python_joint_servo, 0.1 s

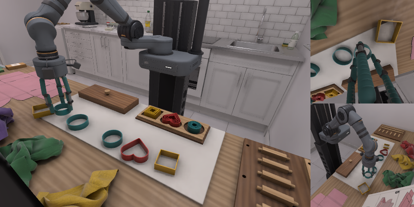R joints 47 -38 43 95 -12 49 -42, 571 -173 65, 1 0 -100, 34 -94 0, 60. Torso joints 745. Camera 901 440 437, -76 -41 -50, -49 87 4
arm.servo_j([0.815, -0.667, 0.749, 1.651, -0.216, 0.854, -0.724])
arm.gripper.move(0.060)
torso.move(0.745)

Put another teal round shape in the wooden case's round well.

arm.servo_j([0.803, -0.741, 0.643, 1.742, -0.225, 0.878, -0.645])
arm.gripper.move(0.056)
torso.move(0.744)
